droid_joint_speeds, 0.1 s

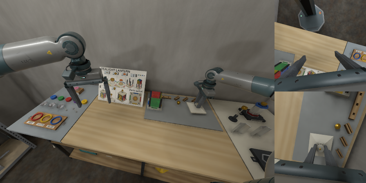R joints 93 76 -101 94 -90 82 -54, 539 -574 86, 0 -1 -100, 96 -29 0, 32. L joints 104 33 -83 114 -73 98 -97, 509 115 282, 0 0 -100, 0 100 0, 128. Torso joints 724. Base. Camera 139 -20 612, 77 -16 -62, -21 -98 0

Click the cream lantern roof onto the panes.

[0.15, -0.21, -0.01, 0.09, 0.07, 0.12, -0.38, 0.82, 0.00, 0.00, 0.00, 0.00, 0.00, 0.00, 0.00, 0.00, 0.001, 0.000, 0.000, 0.00]
